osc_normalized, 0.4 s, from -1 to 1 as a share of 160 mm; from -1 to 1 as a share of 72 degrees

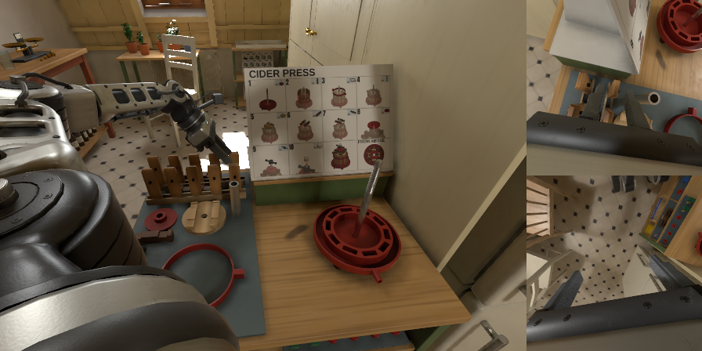R 368 -283 424, 0 0 -100, 0 100 0, 110. L 386 601 160, 49 -30 -82, -52 -86 0, 34. Base. Head 52 37. Camera 94 68 536, 50 63 -60, 78 -62 0

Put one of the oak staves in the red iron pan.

[0.000, 0.000, 0.000, 0.000, 0.000, 0.000, -1.00, 0.000, 0.003, -0.019, 0.003, 0.001, 0.006, 0.38, 0.000, 0.000, 0.000, 0.000, 0.000]
